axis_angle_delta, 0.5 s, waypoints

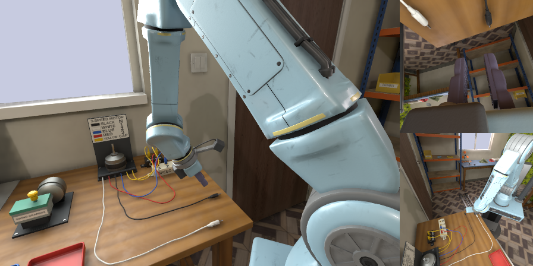R 338 -229 108, -35 -35 -87, 63 -77 7, 21. Base. Camera 166 226 431, 34 -87 -35, -93 -36 -3

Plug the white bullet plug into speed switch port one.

position: -5.1 5.4 -4.0; rotation: -0.51 0.82 0.25 21.4
base: 0.0 0.0 0.0
